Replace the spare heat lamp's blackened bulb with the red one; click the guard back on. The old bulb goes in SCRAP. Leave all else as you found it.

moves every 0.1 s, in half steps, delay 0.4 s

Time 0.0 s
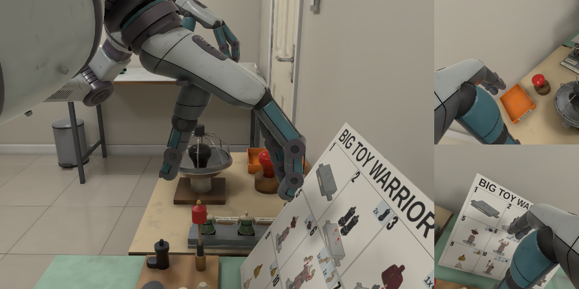C520 R504543348499600500597501476119t521486652i530630654m506630655e432515253 L494528491500600500403500523119t521513652i530370654m506370654e399551543

hold
R499500510500498500500t500503501i500497501m500496500 Lt500497501i500503501m500504500
R497500526500494500500t500507501i500493501m500493500 Lt500493501i500507501m500507500
R493500551500490500500t500510501i500490501m500490500 Lt500490501i500510501m500510500
R491500573500486500500t500511500i500490500m500489500 Lt500489500i500510500m500511500
R489500590500484500500t500510500i500490500m500489500e535492549 Lt500490500i500510500m500511500
R488500600500480500500t500510500i500490500m500489500e538488558 Lt500490500i500510500m500511500
R486500604500480500500t500511500i500490500m500489500 Lt500489500i500510500m500511500
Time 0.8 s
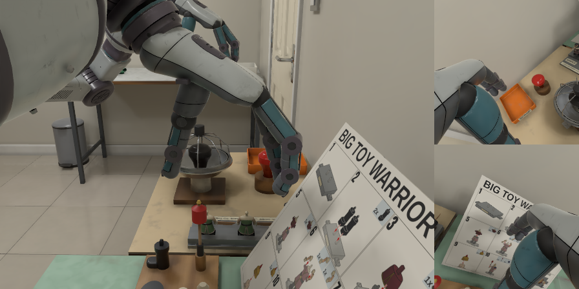C520 R503543352499600500598501478113t521492653i530624655m506625654e433515254 L494528491500600501403500523112t522508653i530376655m506375654e399551543

R486500604502480500500t500511500i500490500m500489500 Lt500494500i500503500m500505500
R486500604502480500500t500511500i500489500m500489500 Lt500495500i500504500m500505500
R488500604502478500500t500511500i500489500m500489500e533494569 Lt500496500m500501500
R486500604502478498500t500510500i500489500m500489500e531494571 Lt501483499i500512499m500506499
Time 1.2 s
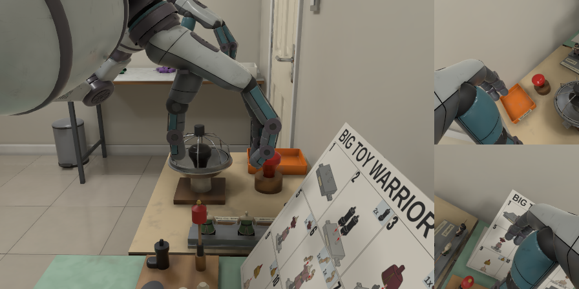C520 R501543371499600499600501491086t521505653i530611655m506611654e440514264 L494528491500600501403500523086t522495653i530389655m506389654e399551543

R486500604500480498500t500509500i500495500m500495500e530494573 Lt500499500i500501500m500501500
R486500604500480500500t500502500i500495500m500495500e528498576 Li500499500
R486500604502480500500t500502500e524496574
R486502602502480500500t500502499i500495499e522502574
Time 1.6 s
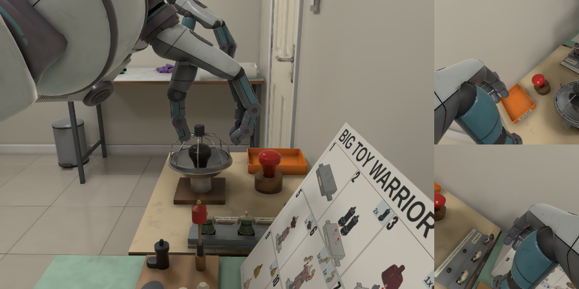C520 R499543392499600500600501506059t521518653i530597655m506597655e448514279 L494528491500600501403500523073t522488653i530395655m506395654e399551543

R488502604502478498500t501515498i500489498m500495499e520502576
R488504604502478498500t500501500i500501500m499500500e516498575
R486506604502478500500i500504501m500501500e509474569
R486508598502480500500i500506501e500440562
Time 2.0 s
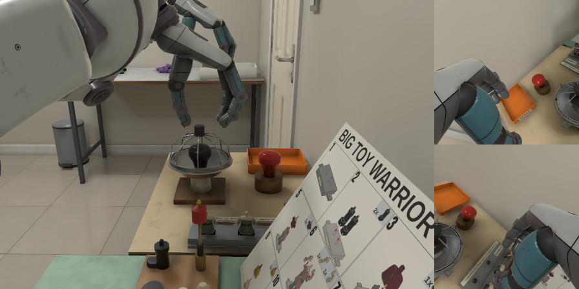C520 R496543414499600499598501520047t521523653i530591655m506591654e454512295 L494528491500600501403500523071t522487653i530396655m506396654e399551543

R489510590502484498500e496428559
R491508571502486498500e491430551
R493510553502490500500e489444535
R497504528502494500500e492462519
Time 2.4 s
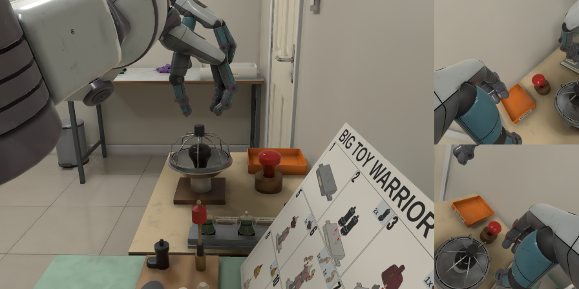C520 R493544436499600499594501535043t522527653i530590655m506590654e457510311 L494528491500600501403500523071t522488653i530396655m506396654e399551543

R501502510e496486504
hold
hold
R500502500t500501500i500499500
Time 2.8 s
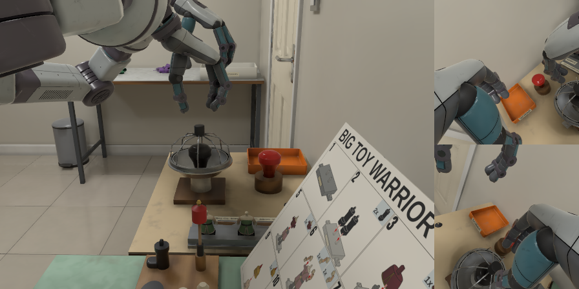C520 R491546450500600499590501544045t521525653i530590655m506590654e455496323 L494528491500600501403500523071t522488653i530396655m506396654e399551543

R500514498t500504500i500496500m500496500
R499526494m500499500
R499536492t501517497i500489498m500495499
R499540492t500501500i500498500m500498500
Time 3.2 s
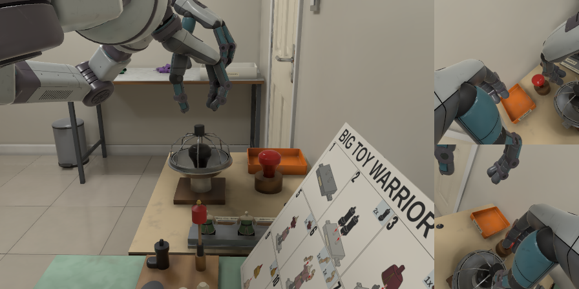C520 R491546450500600500590500544045t521525653i530590655m506590654e455494324 L494528491500600501403500523072t522488653i530396655m506396654e399551543

R499538494t500505499i500495499m500497499
R500530498t499494502i500504501m500499501e502510498
R500526500e502508498
R500524500e502508496
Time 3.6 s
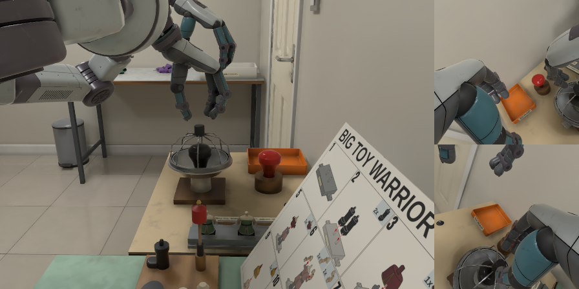C520 R491552449500600500590500544029t522535652i530582654m506587654e456497323 L494528491500600500403500523072t522488653i530396655m506396654e399551543

R500512500t500499500
hold
R500500500
hold
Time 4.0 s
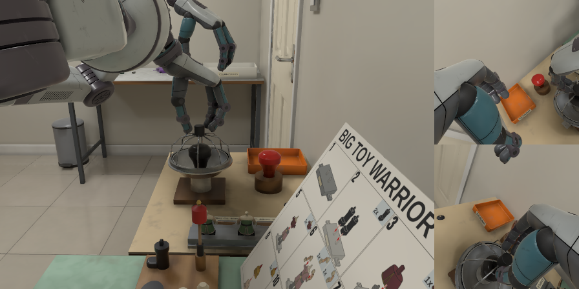C520 R491558449500600500590500544034t521531654i530585655m506585655e456500322 L494528491500600500403500523072t522488653i530396655m506396654e400552543

Rt500503500i500498500m500498500
Rt500506500i500495500m500494500
Ri500495500
Rt500505500i500494500m500494500
Rt500504500i500494500m500494500
Rt500504500i500494500m500494500
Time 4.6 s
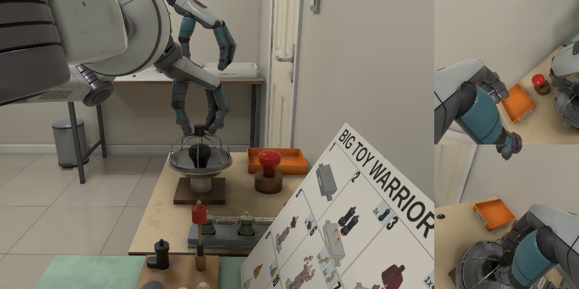C520 R491560449500600500590500544034t521531653i530585655m506585655e456501322 L494528491500600500403500523072t522488653i530396655m506396654e399551543

Rt500500499i500494500m500494500
Ri500499500m500494500
Rt500506499i500495499m500498499
Rt502518496i500489496m500495497
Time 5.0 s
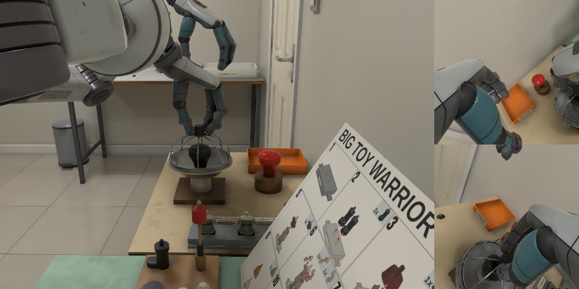C520 R491560449500600500590500544020t521537653i530578655m506578655e456500322 L494528491500600500403500523072t522488653i530396655m506396654e399551543

Rt503528491i499482493m500492495
Rt504531489i499480492m501490495
Ri499479492
Rt503525491i500482493m501492496
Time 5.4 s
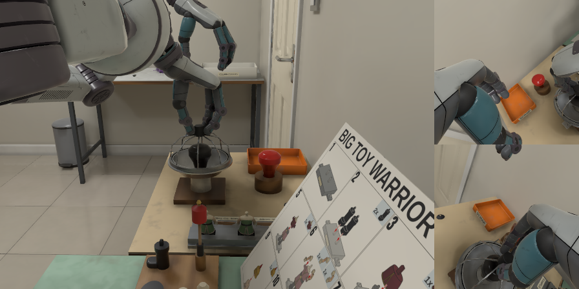C520 R491559449500600500590500544017t521537653i530576655m506573656e456500322 L494528491500600500403500523072t522488653i530396655m506396654e399551543

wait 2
R500496500
R500492500t503528489i498480492m501491496
R500488500t503529489i498479492m501490496
R500484500
R500486500
R500484500
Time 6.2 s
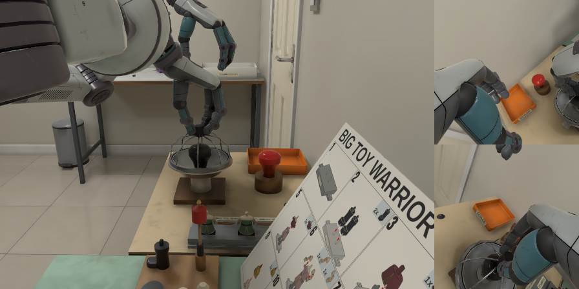C520 R491560449500600500590500544013t522541653i531574655m506573654e456500322 L494528491500600500403500523072t522488653i530396655m506396654e399551543

R500468502
R500450500
R497430494e489458493
R492418483e476420484 L500500498500502500500
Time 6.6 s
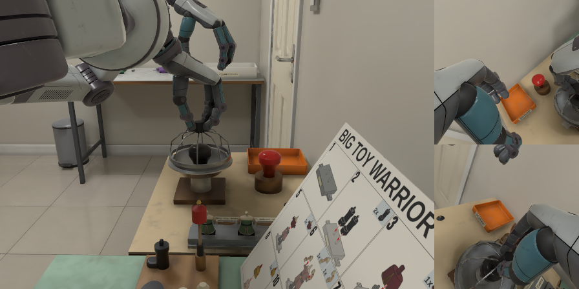C520 R491557449500600500590500544013t521541653i530575655m506573654e456499322 L494528491500600500403500523072t522488653i530396655m506396654e399551543

R479430454e473426454 L497504490500510500500
R466456425e482474423 L496508482500520500500
R464478405e486502403 L499510474500528500500
R461492397e482504399 L501512468500534500500
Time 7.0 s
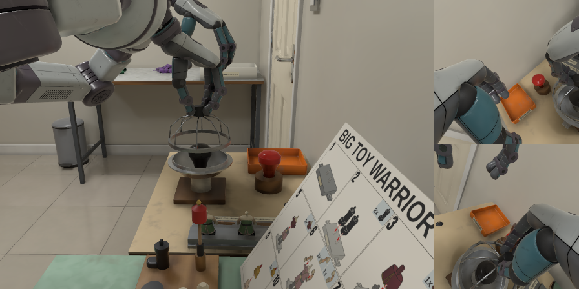C520 R491545448500600500590500544013t521541653i530575655m506573654e455495321 L494528491500600500403500524072t522488653i530396655m506396654e399551543

R459496398e476502398 L497514468500536500500
R456498400e469500397 L495514470498538500500
R458496400e466502401 L497514470498538500500
R458496400e462504401 L499514470498536500500
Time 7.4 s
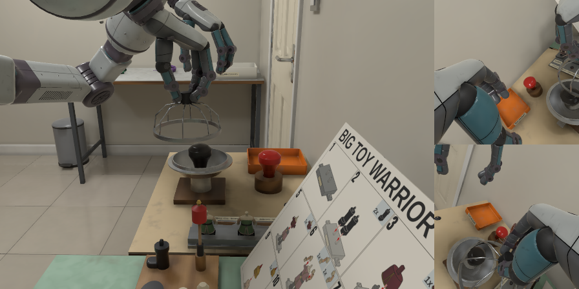C520 R484537433501600500590499544013t521541653i530575655m506573654e451486308 L493530487500600501408500539072t522488653i530396655m506396654e400552543

R458498400e458508404 L497514468500536500500
R458498400e452508402 L497514468500536500500
R458498400e446508405 L497514468500538500500
R460496400e440510404 L497514470498538502500
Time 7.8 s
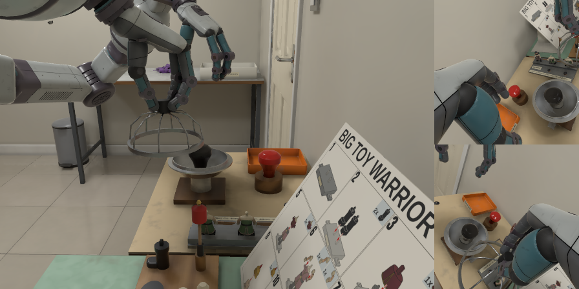C520 R476536412501600500590499544013t521541653i530575655m506573654e445486287 L493533481500600500422500562072t522488653i530396655m506396654e400552542

R462498405e439512410 L497514470498536502500
R465498413e439514418 L499514470500536500500
R471500433e452514439 L499514470500536500500
R479500452e463510455 L497514470500536500500
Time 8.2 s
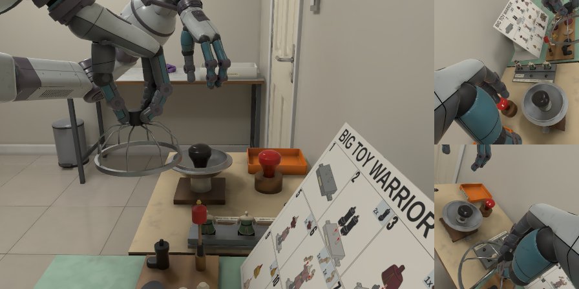C520 R467536391501600500590499544013t521541653i530575655m506573654e435488266 L492536474501600501442500581072t522488653i530396655m506396654e402548543

R489500475 L499514470498536500500
L499516474498538500500
L498516476500538500500e484348502
L498514476500536500500e493356491
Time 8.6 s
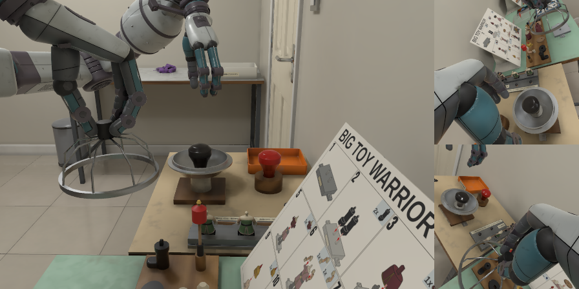C520 R460535375501600500590499544013t521541653i530575655m506573654e423491249 L492539468500600501465499594072t522488653i530396655m506396654e403540544

L499514474498536500500e516398480
L501514474498536500500e528430477
R502500502 L499520470500536500500
L497524466500536500500
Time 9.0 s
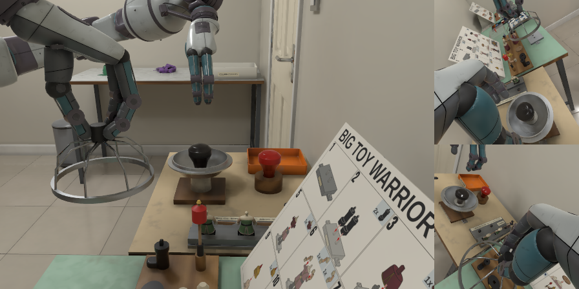C520 R459535373500600500590500544013t521541653i530575655m506573654e420491246 L491542463500600501492499600072t522488653i530396655m506396654e400516545

L496526464500538500500
L497526466500536500500
L497524474498532500500
L498520482498524500500
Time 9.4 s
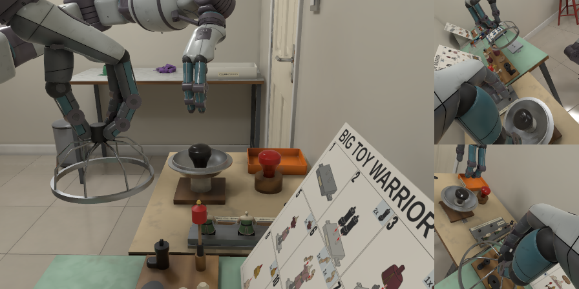C520 R459535373500600500590500544013t521541653i530575655m506573654e420491247 L491545457500600501518499598072t522488653i530396655m506396654e405497540

L499510490500514500500
L500502496
hold
hold
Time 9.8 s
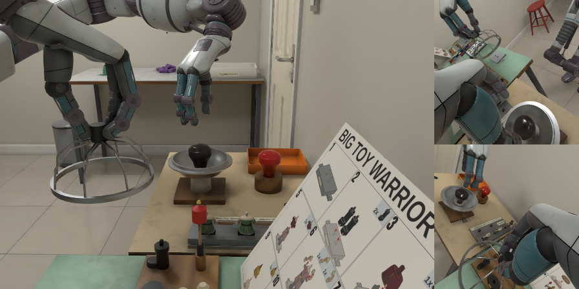C520 R459535372500600500590500544013t521541653i530575655m506573654e420491247 L490550451500600500542500591072t522488653i530396655m506396654e413489534

Rt503527490i500480492m500491496 L500514502t500498500i500501500m500502500
Rt502523493i500483494m500493497 L500530504t500495500i500505500m500505500
Rt502520494i499485495 L500548504
Rt501517495i498486495m501494498 L500556504t500497500i500501500m500501500
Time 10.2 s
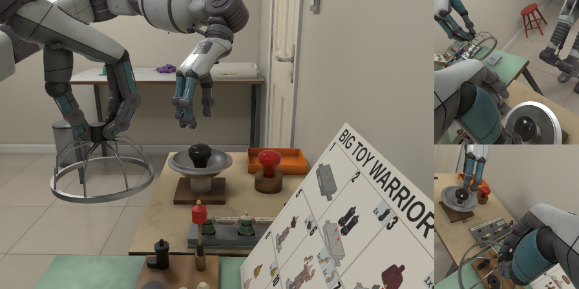C520 R459535373500600500590500544013t521541653i530575655m506573654e420491247 L490551450500600500545499589072t522488653i530396655m506396654e416487533

Rt501516495i498487495m501495498 L500554504t500493500i500503500m500502500
Rt501515496i499488496 L500546502t499500500i500501500m500501500
Rm500496498 L500538500t500496500i500505500m500503500e504504500
Rt501514496 L500532500t500503500i500499500m499500500
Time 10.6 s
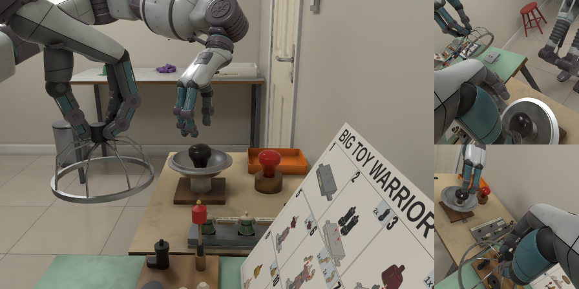C520 R459535373500600500590500544013t521541653i530575655m505573654e420491247 L490558450500600500545500589063t522484653i530400655m506400654e416489533

Ri500489496 L500528500i500499500m500499500
L500526502m500499500
Rt501513496 L500518502
L500506500
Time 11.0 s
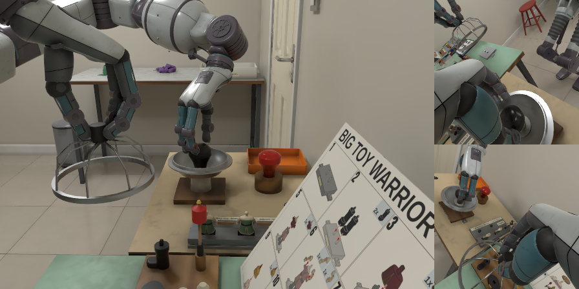C520 R459535373500600500590500544014t521540653i530575655m505573655e420491247 L490568451500600500545500589058t521481653i530403655m506402655e417492533

hold
hold
Lt500498500i500502500m500502500
Lt500495500i500505500m500505500
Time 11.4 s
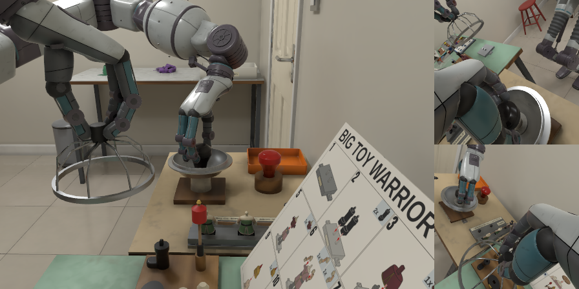C520 R459535373500600500590500544013t521540653i531574655m505573654e420491247 L490572451500600500545500589062t521483653i530401655m506401655e418493533

Lt500495500m500505500
Lt500495500i500505500m500505500
Lt500496500i500505500m500505500
Lt500501500i500506500m500505500
Lt500500499i500501500m500501500
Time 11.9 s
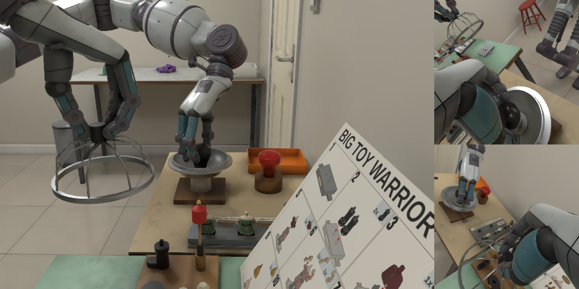C520 R459535373500600500590500544013t521540653i531574655m505572654e420491247 L490572451500600500545500589058t522482653i530403655m506403654e418493533

Lt500493499i500504499m500501499
Lt501485498i500508498m500503499
Lt501481497i500511497m500505498
L500500500500498500500i500511498
L500498500500484500500t501482497i500512498m500506499
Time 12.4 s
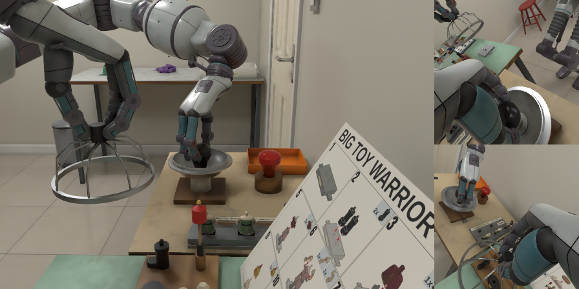C520 R459535373500600500590500544013t521540653i531574655m505572654e420491247 L490572451500600500545500589050t522479653i530409655m506408654e418493533

Rt502513497m501497499 L500498500500468500500
L500498500500452500500
L500498500500442500500e442576544
L500498500498436500500t506483497m500507498e438612546
L502496502498436500500
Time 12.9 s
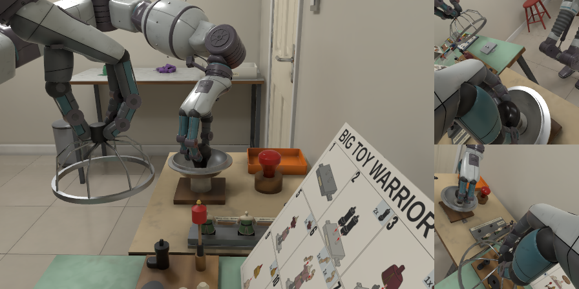C520 R459535373500600500590500544013t521540653i531574655m505573654e420491247 L490572451500600501539499592048t520477653i531409654m506408654e417494534

L502496500500440500500e455658529
L502496500500442500500e463658514
L500496500500438500500
Rt503514496i498490497 L500498500502426500500
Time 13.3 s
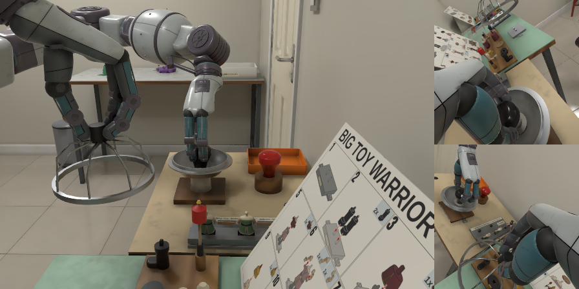C520 R459535373500600500590500544014t521540654i531574655m506573655e420491246 L490572450500600500499500600047t520476653i531409655m505408655e407508542

L500496500502416500500
L500496500502412498500t500484497
L500498500502414498500
L502498500502416500500
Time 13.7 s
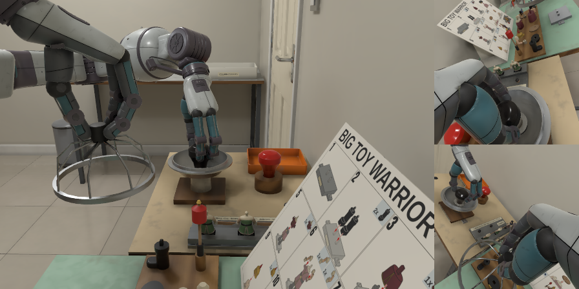C520 R459535373500600500590500544014t521540654i531574655m506573655e420491246 L491572450499600500456500590047t523476653i531408655m505408654e399537545

L502498500502418500500
L502498500502420500500
L502498502502426500500
L502500502502432502500e551334485
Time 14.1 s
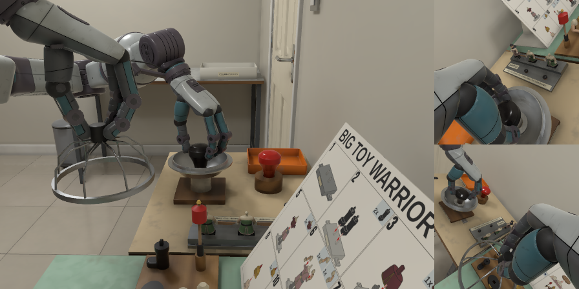C520 R459535373500600500590500544014t522540653i530575655m506573655e420491247 L491572449500600500411500546047t523476653i531408655m505408654e394548545

L502500500502434502500
Rt501513496 L500500500502430502500e569332451
L500502502500426502500t498483498i498512498m501506499
L500502502500420504500
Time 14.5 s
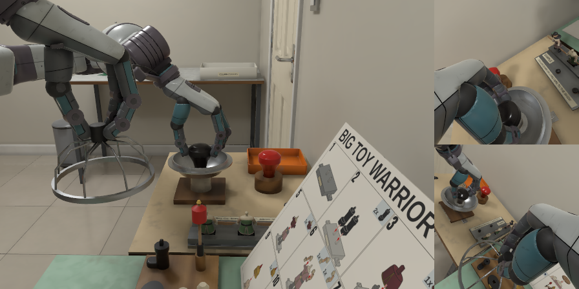C520 R459535373500600500590500544014t522540653i530575655m506573655e420491247 L492572450500600499400500492047t524477653i531409655m505409654e400529545

L500502502502410504500
L500504502502402504500
L498504502502398504500
L498506502502402504500
